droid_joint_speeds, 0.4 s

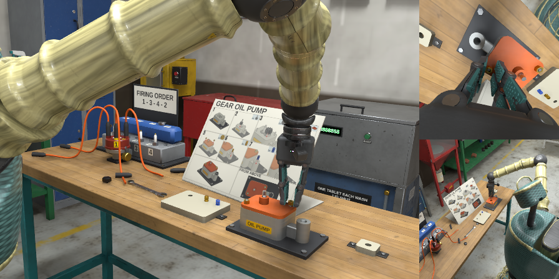R joints 140 51 25 107 -65 -63 5, 695 -408 99, 0 0 -100, -47 88 0, 19. Torso joints 545. Camera -68 -946 447, 66 72 -23, 74 -67 3

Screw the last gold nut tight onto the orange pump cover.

[-0.13, 0.14, 0.23, 0.00, -0.14, -0.16, -1.94, 0.83, -0.002]
